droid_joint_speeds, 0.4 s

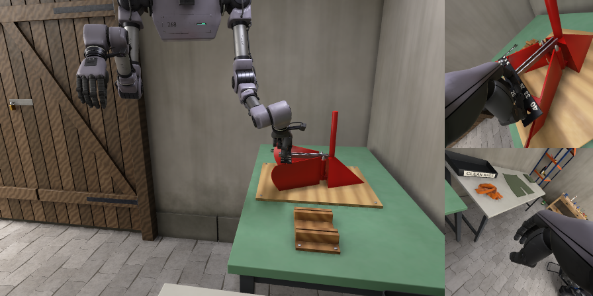R joints 8 5 124 4 -94 3, 475 -290 395, 0 0 -100, 100 0 0, 27, tips 15 26 125, 22 68 126, 5 68 125, -13 68 121, -33 69 109. L joints 12 0 64 -17 -109 152, 352 344 131, 0 0 -100, 89 -46 0, 5, tips 16 -31 108, 22 -58 109, 5 -45 63, -12 -43 55, -28 -40 50. Torso joints 732. Base. Camera 1425 -64 516, -95 14 -29, 15 99 -3

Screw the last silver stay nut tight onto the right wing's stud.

[0.00, 0.00, 0.00, 0.00, 0.00, 0.00, 0.71, 0.000, 0.000, 0.000, 0.000, 0.000, 0.000, 0.000, 0.000, 0.000, 0.000, 0.000, 0.000, 0.000, 0.000, 0.000, -0.50, -0.16, 0.47, -0.90, 0.84, -1.57, 1.00, 0.000, 0.000, 0.000, 0.000, 0.000, 0.000, 0.000, 0.000, 0.000, 0.000, 0.000, 0.000, 0.000, 0.000, 0.000, 0.000, 0.000, 0.000, 0.000]
